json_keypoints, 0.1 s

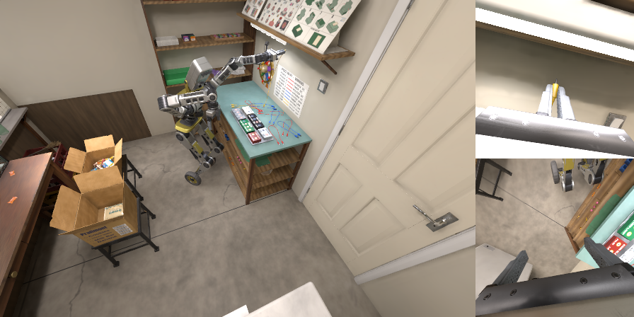R 370 -283 1109, 0 0 -100, 0 100 0, 110. L 619 417 1401, 69 72 13, 72 -69 0, 11. Base. Camera 919 -1181 1882, -26 63 -73, 92 40 2
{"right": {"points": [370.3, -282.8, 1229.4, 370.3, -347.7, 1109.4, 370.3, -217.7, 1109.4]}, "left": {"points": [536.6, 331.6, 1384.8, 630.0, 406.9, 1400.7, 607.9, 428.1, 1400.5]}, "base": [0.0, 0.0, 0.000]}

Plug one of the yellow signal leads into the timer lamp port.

{"left": {"points": [536.6, 331.6, 1384.8, 626.2, 410.6, 1400.7, 611.7, 424.5, 1400.6]}}
